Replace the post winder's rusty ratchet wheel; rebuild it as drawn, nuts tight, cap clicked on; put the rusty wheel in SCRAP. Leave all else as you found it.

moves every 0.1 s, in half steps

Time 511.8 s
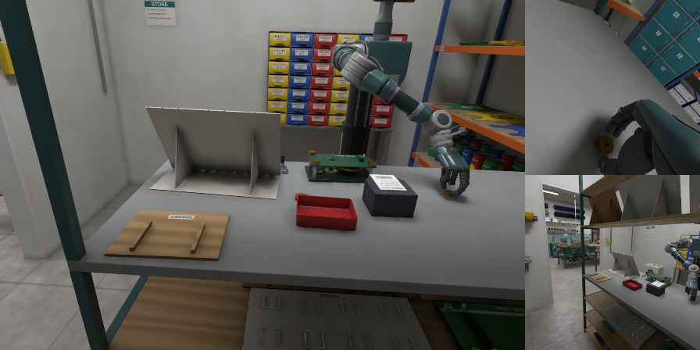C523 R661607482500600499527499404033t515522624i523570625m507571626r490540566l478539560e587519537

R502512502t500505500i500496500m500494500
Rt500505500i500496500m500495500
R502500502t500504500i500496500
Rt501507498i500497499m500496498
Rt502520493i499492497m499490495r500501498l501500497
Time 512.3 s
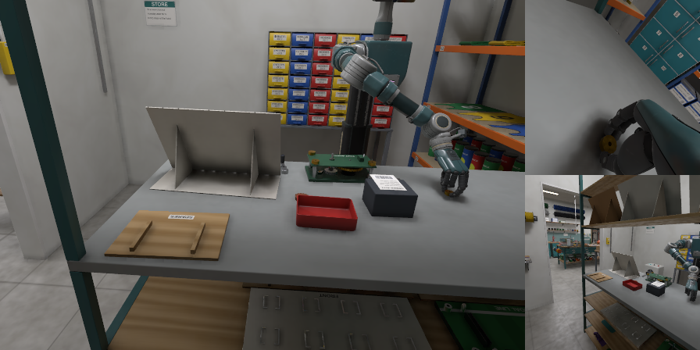C523 R661609482500600499527499404022t515528625i523565625m507565626r490540566l478539560e587520537

Rt503528489i499488496m499486493r500500497
Rr500500497
Rt503526490i498486496m499486494r500500497l501500497
Rr500500497
R500494502t502523492i498487496m500487495
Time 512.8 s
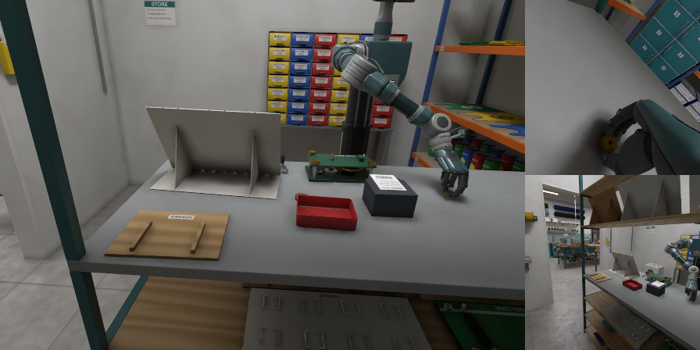C523 R661609482500600499527499404018t515531624i524565625m505563625r490540561l479539555e587520537

R500484502t501522492i498489496m501488495r500500497l500500498
R502466502t501520493i498490497m501489496l500500498
R502448502t501518494i498491497m500490496r500501497l500500498
R502436502t501517495m499491497l500501498
R502430502t500516495i499492498
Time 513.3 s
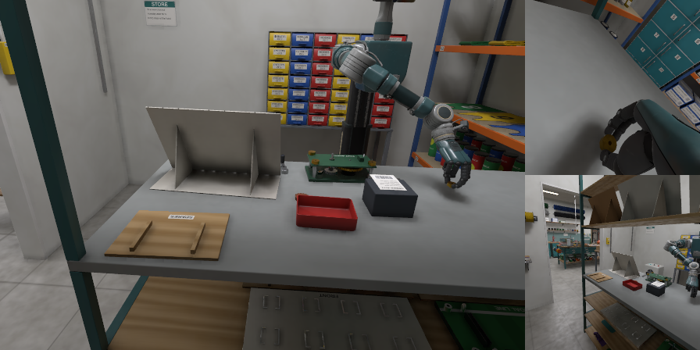C523 R661599482500600499527499404019t515530624i524565625m506564625r490540558l479540552e585514536

R498430508r500501499
R489434513m500492497l500501499
R475442525r500501499
R460452538502498500500t501515496r499501499l500501499
R441468551r499501499
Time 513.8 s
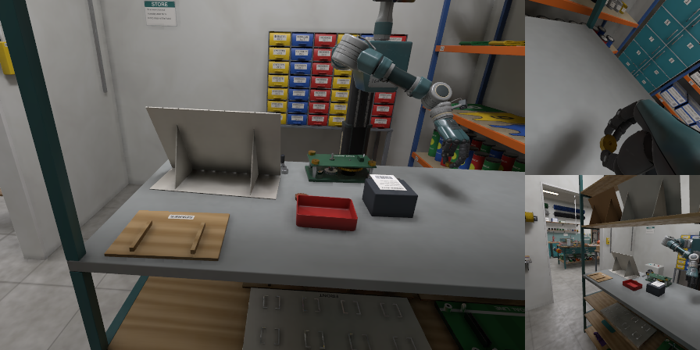C523 R656583486500600499528499404019t515530624i524565625m506564625r490542556l478541551e576503538

R427484562500496500500t501517494m500491496r499502499
R418496568t502520494i498491497m500490496
R418500570t502521493i498490497m500489496r500501500e414484536
R420502572502498500500t502522492m500489495e418490540
R420500572502496502500
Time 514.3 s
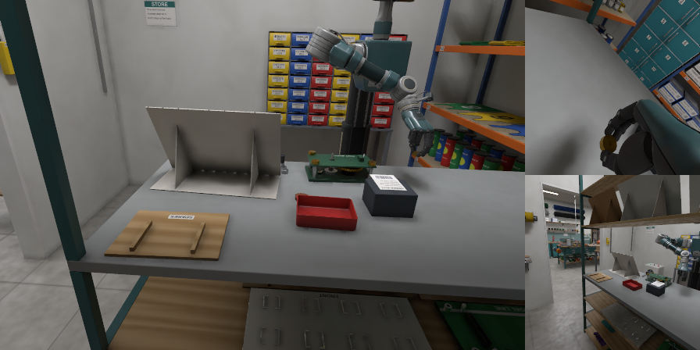C523 R635581503501600499530498404019t515530624i523564625m506564625r490543556l478542551e553499547

R416502572502496502500t502521493
R416502570
R418502570500496500500t501517494i499491497m499491496
R420500570t501520494i499490497m499490496e407522587
R424500566t501517494i499491497m499491496e413528594
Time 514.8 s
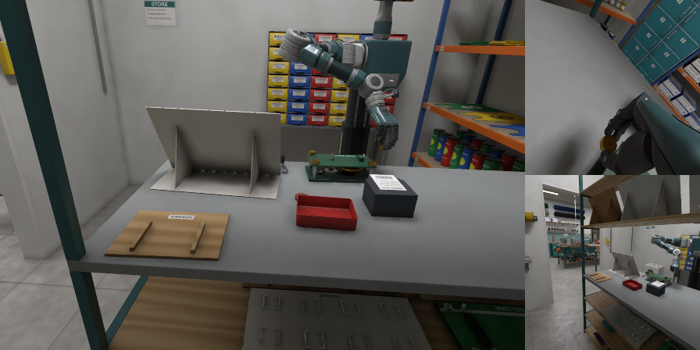C523 R613582521501600499533498405019t515530624i524564625m506563625r490543556l478542551e529502565

R433500559502498502500t501516495i499492498m500492497e427534592
R452504544t502518494i498491497m500491496e448528573
R473510525t501516496i499493498m500492497
R491510510
Rt501516495
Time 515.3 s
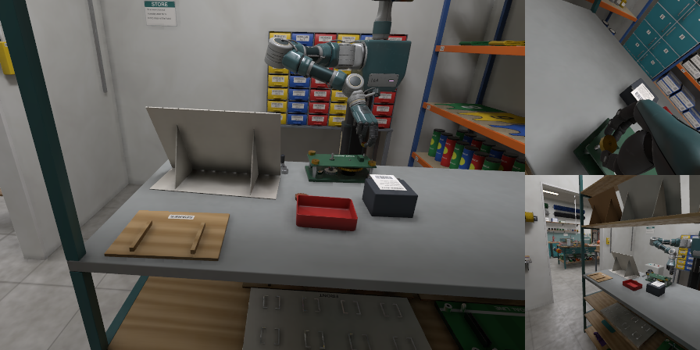C523 R601583530500600499534499406019t514529624i524564625m506563625r490543556l478542551e518507580

hold
hold
hold
R502500498t501515496
R502500494
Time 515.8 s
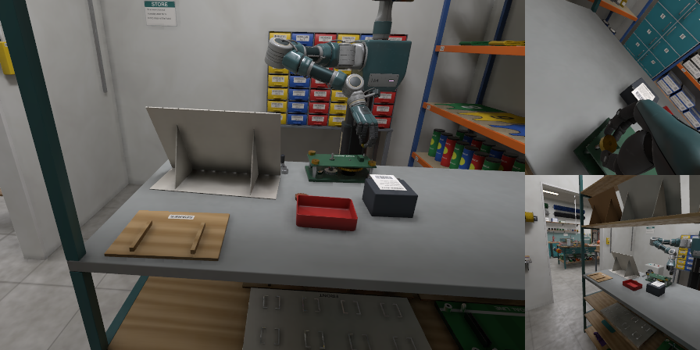C523 R601583530500600499533499406019t514530624i524564625m506564625r490543556l478542551e518507579

hold
hold
hold
R502506502
R504514502
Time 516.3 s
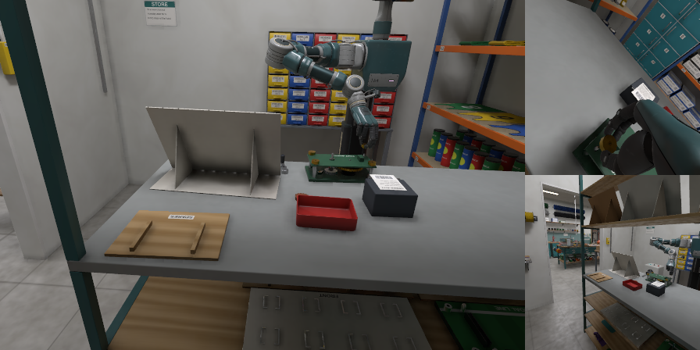C523 R601584529500600499534499406019t514529624i524564625m506563625r490543556l478542551e519508579

R504524500
R502528500
R502524502
R502518504
R502512502
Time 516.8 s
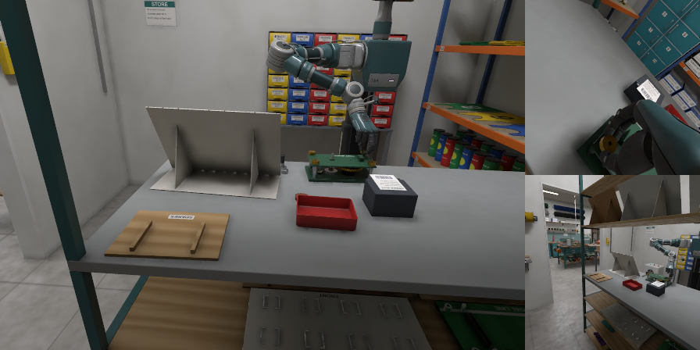C523 R601590529500600500533500406019t514529624i524564625m506563625r490543556l478542551e520510577

R502510502
R502506502
hold
Rt502516495i498492498m500493497
Rt502515496i498493498
R502500502500506500500t502514496i498494498m500494498
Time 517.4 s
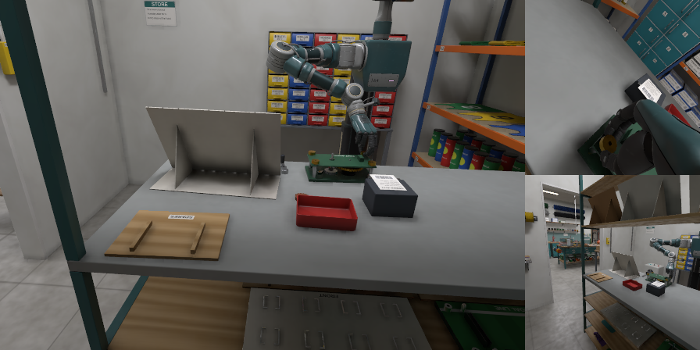C523 R602591529500600499533499406020t515529624i523564625m506563625r490543556l478542551e520511577

R502500502500542500500t501511497i499495498m500495498
R504502500500584500500t501509498m500496499e543522438
R504502500500606500500i499496499
R504500500500610500500t501510497i499495499
R504500500500610500500t502513496i499495499m500495498
